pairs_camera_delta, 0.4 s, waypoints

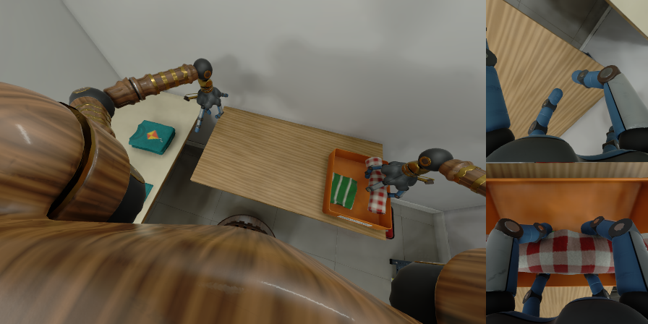R 671 112 848, 0 43 90, -89 41 -20, 75, tips 0 -47 180, 47 -2 179, -2 47 179, -51 5 180. L -173 -277 978, -1 41 91, -86 -47 20, 30, tips 0 25 179, 145 0 158, 0 -25 179, -146 0 157. Base. Camera 1780, 0 -42 -91

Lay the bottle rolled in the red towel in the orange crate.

R: position x=+1 y=+21 z=+46 rotation rx=+0.6 ry=+0.2 rz=-0.1 grip=-15 thumb thumb_x=+0 thumb_y=+6 thumb_z=-2 index index_x=-5 index_y=+2 index_z=-1 middle middle_x=+2 middle_y=-5 middle_z=-1 ring ring_x=+8 ring_y=-5 ring_z=-2 | L: position x=+0 y=+0 z=+0 thumb thumb_x=+0 thumb_y=+0 thumb_z=+0 index index_x=+1 index_y=+0 index_z=-1 middle middle_x=+0 middle_y=-1 middle_z=+0 ring ring_x=+0 ring_y=+0 ring_z=+0 | base forward=+0 left=+0 turn_left=+0.0
